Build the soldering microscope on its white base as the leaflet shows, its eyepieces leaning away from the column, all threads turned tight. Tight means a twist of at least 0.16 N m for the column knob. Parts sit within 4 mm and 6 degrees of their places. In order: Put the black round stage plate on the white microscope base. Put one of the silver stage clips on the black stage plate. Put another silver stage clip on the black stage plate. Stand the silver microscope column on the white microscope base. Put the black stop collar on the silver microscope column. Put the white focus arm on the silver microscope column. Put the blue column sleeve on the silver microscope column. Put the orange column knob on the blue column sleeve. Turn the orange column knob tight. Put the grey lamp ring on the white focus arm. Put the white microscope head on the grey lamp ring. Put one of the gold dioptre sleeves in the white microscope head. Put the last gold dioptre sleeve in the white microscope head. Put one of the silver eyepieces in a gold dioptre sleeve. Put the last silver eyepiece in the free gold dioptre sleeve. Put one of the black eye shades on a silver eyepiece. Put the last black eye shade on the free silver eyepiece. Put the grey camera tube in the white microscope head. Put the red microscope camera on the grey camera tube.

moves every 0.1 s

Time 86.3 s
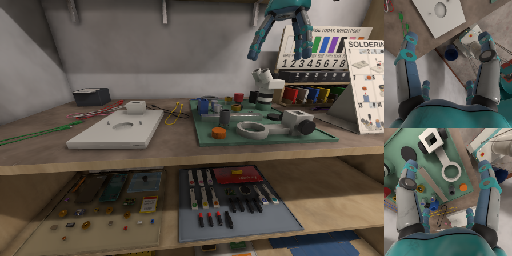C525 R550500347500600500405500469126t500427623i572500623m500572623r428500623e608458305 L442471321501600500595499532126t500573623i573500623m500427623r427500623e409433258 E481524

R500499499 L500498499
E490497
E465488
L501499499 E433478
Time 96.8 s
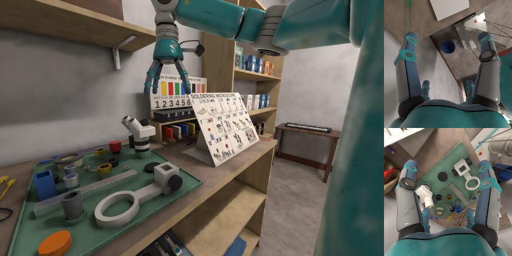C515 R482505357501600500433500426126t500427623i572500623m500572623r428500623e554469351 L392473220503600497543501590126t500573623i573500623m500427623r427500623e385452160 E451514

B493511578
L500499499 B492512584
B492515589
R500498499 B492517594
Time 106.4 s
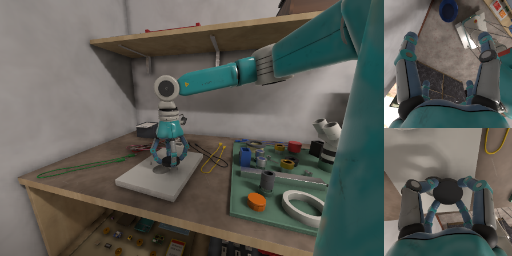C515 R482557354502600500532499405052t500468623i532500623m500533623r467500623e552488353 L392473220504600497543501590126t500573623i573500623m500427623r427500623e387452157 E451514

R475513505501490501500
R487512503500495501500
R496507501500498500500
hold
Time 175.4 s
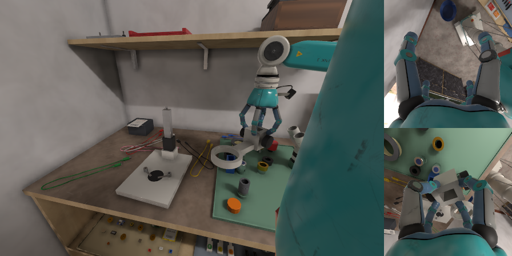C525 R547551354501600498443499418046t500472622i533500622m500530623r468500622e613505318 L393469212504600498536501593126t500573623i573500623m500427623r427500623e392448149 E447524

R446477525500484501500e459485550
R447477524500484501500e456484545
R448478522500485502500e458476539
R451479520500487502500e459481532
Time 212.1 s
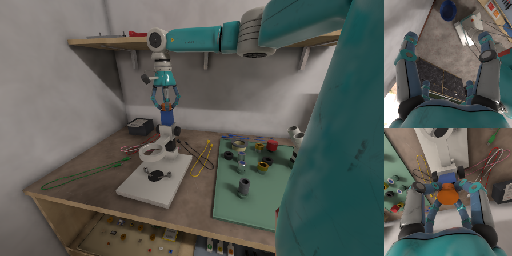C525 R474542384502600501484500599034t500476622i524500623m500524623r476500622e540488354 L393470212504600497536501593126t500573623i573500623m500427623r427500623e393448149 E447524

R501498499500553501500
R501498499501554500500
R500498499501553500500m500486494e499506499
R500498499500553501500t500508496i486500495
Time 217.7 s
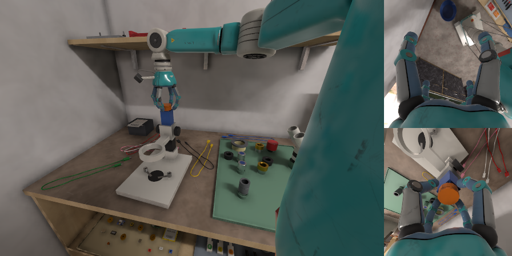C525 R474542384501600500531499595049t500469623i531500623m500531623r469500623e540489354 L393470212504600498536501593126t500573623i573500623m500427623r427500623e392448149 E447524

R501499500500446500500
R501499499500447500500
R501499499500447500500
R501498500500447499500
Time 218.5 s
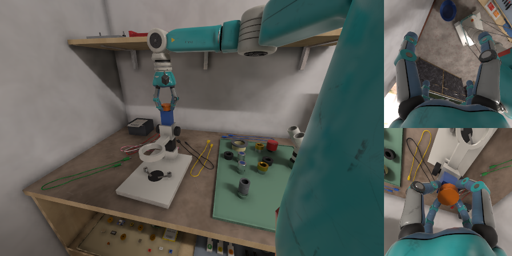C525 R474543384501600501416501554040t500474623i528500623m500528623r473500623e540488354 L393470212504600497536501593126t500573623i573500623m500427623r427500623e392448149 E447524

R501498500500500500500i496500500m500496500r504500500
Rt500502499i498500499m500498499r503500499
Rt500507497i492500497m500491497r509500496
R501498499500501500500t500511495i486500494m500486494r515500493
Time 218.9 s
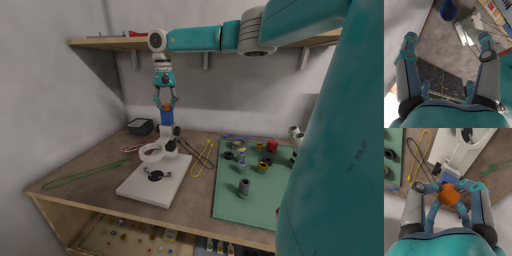C525 R474543384501600500416501554035t500477623i525500622m500525622r476500623e540488354 L393470212504600497536501593126t500573623i573500623m500427623r427500623e392448149 E447524

R501498499500511500500i485500494m500485494r515500493
R501498499500524500500t500511495i485500494m500484493r516500493
R501497499501537500500t500512495i484500493m500483493r517500493
R501497499501547500500
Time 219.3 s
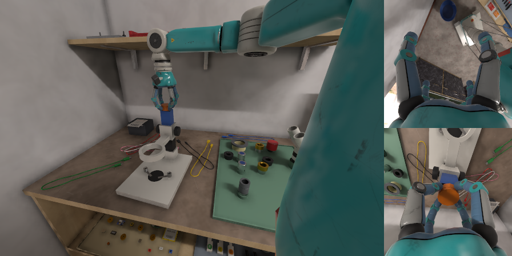C525 R474543384502600501445500584034t500477622i524500622m500525622r477500622e540488354 L393470212504600497536501593126t500573623i573500623m500427623r427500623e393448149 E447524

R500498499500552501500i483500493e501506499
R500498499500553501500m500483493
R501497499501553500500
R501497500501554500500t500512495m500482493r518500492
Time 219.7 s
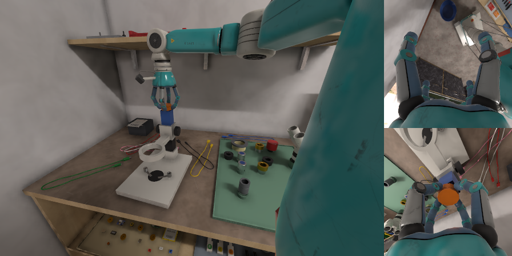C525 R474543384502600501521499598034t500477622i524500622m500524622r477500622e540490354 L393470212504600497536501593126t500573623i573500623m500427623r427500623e393448149 E447524

R500498500500554501500
R501498499500553501500
R501497499501553500500
R501498499501553500500
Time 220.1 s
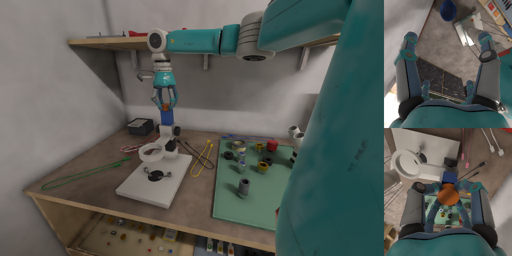C525 R474543384502600501584498553034t500477622i524500622m500524622r477500622e540490354 L393470212504600497536501593126t500573623i573500623m500427623r427500623e392448149 E447524

R500498499500554501500i484500494m500483493r517500493
R501498500500553501500
R501498500500553500500
R501498499500554500500
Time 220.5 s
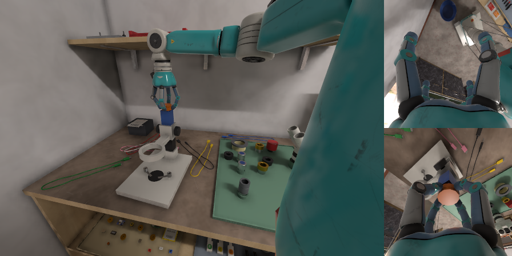C525 R474543384501600500597499477034t500477622i524500622m500524622r477500622e539491354 L393470212504600497536501593126t500573623i573500623m500427623r427500623e392448149 E447524

R501498499500554500500
R501498499500553500500e499505499
R501498499501553500500t500511496i485500494m500484493r516500493
R501498499501554500500
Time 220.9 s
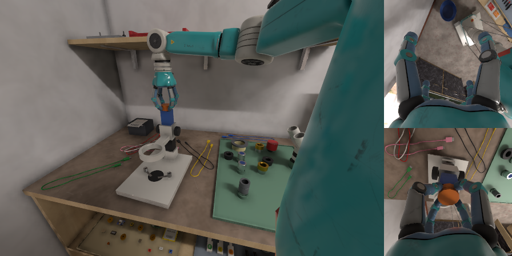C525 R474543384501600501552500414034t500477623i524500622m500524622r477500622e539493353 L393470212504600497536501593126t500573623i573500623m500427623r427500623e392448149 E447524

R501498500500553500500
R501498500500553501500i486500494m500485493r515500493
R501498499500554501500t500510496m500485494r515500494
R501498499500553500500i487500495m500486494r514500494
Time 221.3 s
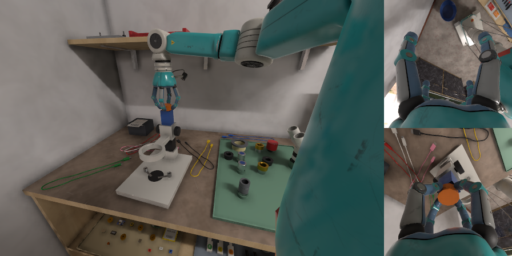C525 R474543384501600501475501403034t500477623i524500622m500524622r477500623e539494353 L393470212504600497536501593126t500573623i573500623m500427623r427500623e392448149 E447524

R501498499500553500500
R501498499500554500500e499507498
R501498499500554501500
R501498499500553500500
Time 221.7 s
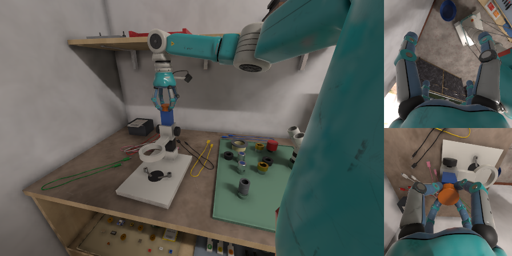C525 R474543384501600500419501442034t500477623i524500622m500525622r477500622e539497353 L393470212504600497536501593126t500573623i573500623m500427623r427500623e392448149 E447524

R501498499500553500500t500509496r513500495
R500498499501552500500t500508497i489500496m500488496r511500496
R500498499501535500500t500503498i495500498m500495498r505500498
R501498499500514501500t500499500i501500500m500501500r499500500
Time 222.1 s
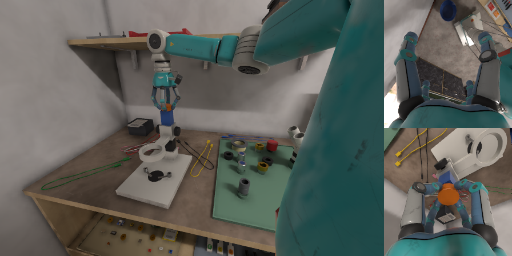C525 R474543384502600501400502508035t500476623i525500622m500525623r476500623e538498352 L393470212504600497536501593126t500573623i573500623m500427623r427500623e392448149 E447524

R501498500500503501500t500498500i502500500m500502500r498500500
Rt500497500i503500500m500503500r497500500
Rt500496500i504500500m500504500r496500500
Rt500495500i505500500m500504500r495500500
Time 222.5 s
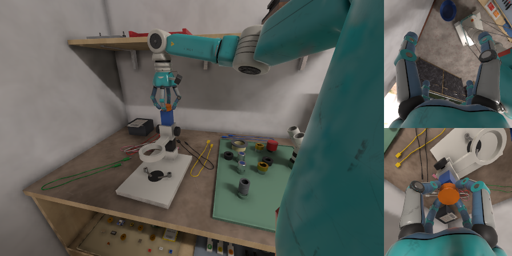C525 R474543384501600501400501509041t500473623i528500623m500528623r473500623e538498352 L393470212504600498536501593126t500573623i573500623m500427623r427500623e392448149 E447524

Rt500496500i503500500
R501499499500491500500
R501498499500478500500
R501498499500465499500t500499500r499500500
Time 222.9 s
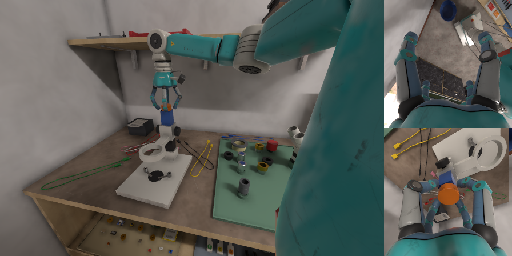C525 R474543384501600501401501487048t500469623i531500623m500531623r470500623e539498352 L393470212504600498536501593126t500573623i573500623m500427623r427500623e392448149 E447524

R500499499500455499500
R500499500500451500500
R501498500500449500500
R501498500499448500500
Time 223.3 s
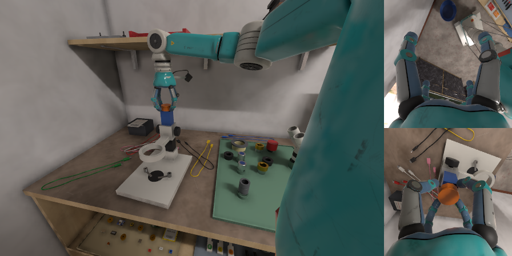C525 R474543384501600501435501424049t500469623i531500623m500531623r469500623e539496353 L393470212504600497536501593126t500573623i573500623m500427623r427500623e392448149 E447524

R501499499499448499500
R500499499500449500500
R500498499500449500500
R501498500500448500500
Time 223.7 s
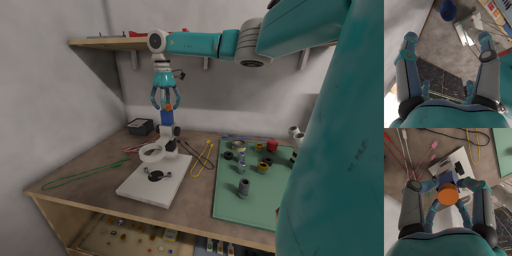C525 R474543384501600500507500400049t500469623i531500623m500531623r469500623e539494353 L393470212504600497536501593126t500573623i573500623m500427623r427500623e392448149 E447524

R501498500500449500500
R501499499500449500500
R501499499500449500500t500501500m500499500r501500500
R500499499500464500500t500509500i491500500m500491500r510500500
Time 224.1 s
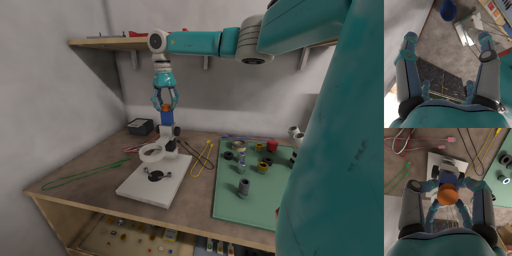C525 R474543384501600501572500431048t500469623i530500623m500530623r470500623e539492354 L393470212504600498536501593126t500573623i573500623m500427623r427500623e392448149 E447524

R500498499500484500500t500502499i497500499m500496499r504500499
Rt500501500i500500501m500500501r501500500
Rt500504500i496500500m500496500r504500500
Rt500503501i497500501m500496501r504500501
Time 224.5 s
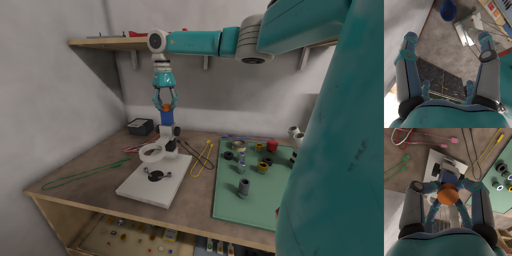C525 R474543384501600501577499436038t500475623i526500623m500526623r475500623e539492354 L393470212504600498536501593126t500573623i573500623m500427623r427500623e392448149 E447524

Rt500504500i495500500m500495500
R501499500500501500500i497500499m500497499r503500499
R501499500500509500500t500509497i488500495m500487495r512500495e500505499
R501499500500520500500t500515493i479500490m500479489r521500489
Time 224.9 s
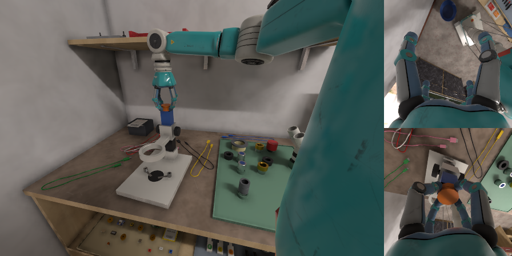C525 R474543384501600500570499429034t500476623i524500623m500524623r476500623e539492353 L393470212504600497536501593126t500573623i573500623m500427623r427500623e392448149 E447524

R501499500500532500500t500517492i476500488m500475487r524500487
R501498500501542500500
R501498499501547500500m500477488
R501498499500547501500
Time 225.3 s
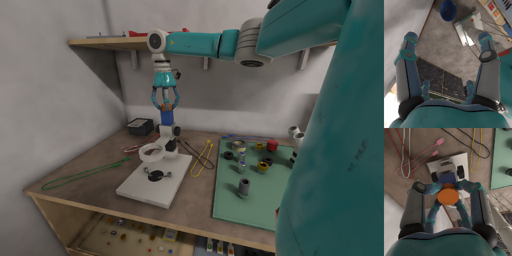C525 R474543384501600501516500401033t500477623i523500623m500523623r477500622e539494353 L393470212504600497536501593126t500573623i573500623m500427623r427500623e393448149 E447524

R501498500500537501500
R501498500500524500500
R501498499500519500500
R501498499500520500500
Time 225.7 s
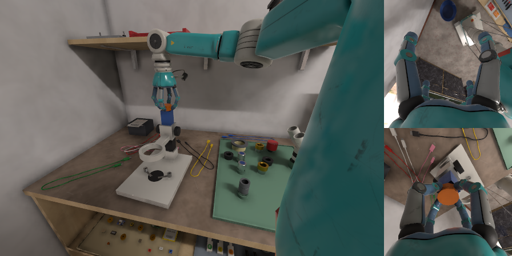C525 R474543384501600501478501403033t500477623i523500623m500523623r477500622e539494353 L393470212504600497536501593126t500573623i573500623m500427623r427500623e393448149 E447524

R501498499500521500500
R501498499500522500500
R501498499500522500500
R501498499500522500500
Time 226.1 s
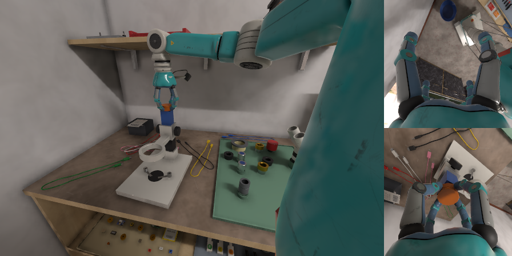C525 R474543384502600500448501415033t500477623i523500623m500523623r477500622e539495353 L393470212504600497536501593126t500573623i573500623m500427623r427500623e393448149 E447524

R501498499500522500500
R501498499500522500500
R501498499500518500500
R501498499500512500500
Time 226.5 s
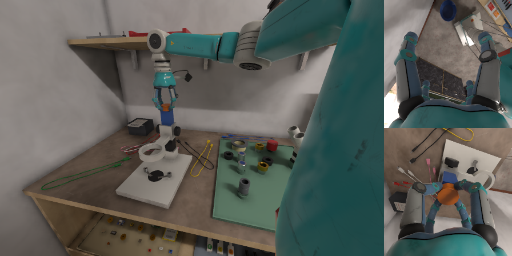C525 R474543384502600500426501433033t500477623i523500623m500523623r477500622e539496353 L393470212504600497536501593126t500573623i573500623m500427623r427500623e392448149 E447524

R501498499500495500500
hold
hold
hold
hold
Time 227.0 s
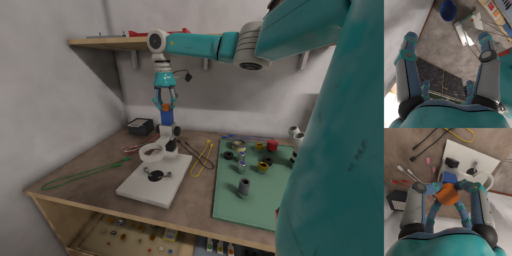C525 R474543384502600500430501428033t500477623i523500623m500523623r477500622e539495353 L393470212504600497536501593126t500573623i573500623m500427623r427500623e392448149 E447524

R501498499500505500500
R501498499500509500500
R501498499500507500500
hold
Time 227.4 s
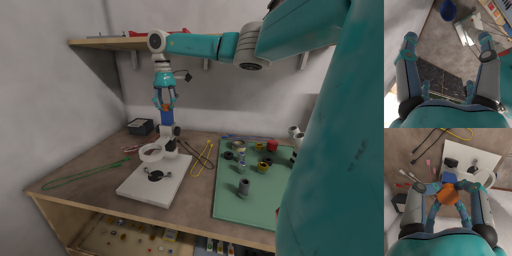C525 R474543384502600500425502434033t500477623i523500623m500523623r477500622e539496353 L393470212504600497536501593126t500573623i573500623m500427623r427500623e392448149 E447524

hold
Rt500512494i482500492m500482492r517500492
Rt500504498i494500498m500494498r506500498
Rt500499500i501500500m500501500r499500500
Rt500498500i502500500m500502500r498500500
Rt500497500i503500500m500503500r497500500
Rt500496500i504500500m500504500r497500500
Rt500495500i505500500m500506500r495500500
